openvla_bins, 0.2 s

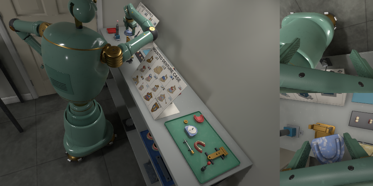R -81 -521 1448, -3 41 91, 67 68 -29, 73. L -716 -120 1509, 9 81 59, 18 -59 79, 110. Base. Camera 1744, 11 -68 -72

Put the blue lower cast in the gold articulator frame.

109 140 162 116 160 147 145 128 128 128 128 128 128 255 128 128 128
